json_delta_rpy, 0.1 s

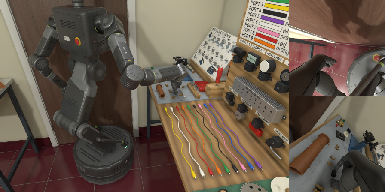R 238 -520 844, 13 -11 -99, 72 70 2, 17, tips 15 23 124, 15 67 125, 7 43 70, -10 41 63, -22 41 57. L -70 257 531, -11 -55 -83, 5 -84 54, 96, tips 15 12 123, 21 -106 124, 4 -106 125, -13 -107 122, -28 -104 102. Base. Camera -747 -974 1484, 69 49 -54, 58 -82 0

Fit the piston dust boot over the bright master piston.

{"right": {"position": {"x": -0.2, "y": 0.2, "z": 5.1}, "grip": 0.13, "thumb": {"thumb_x": -0.1, "thumb_y": 2.0, "thumb_z": -0.1}}}
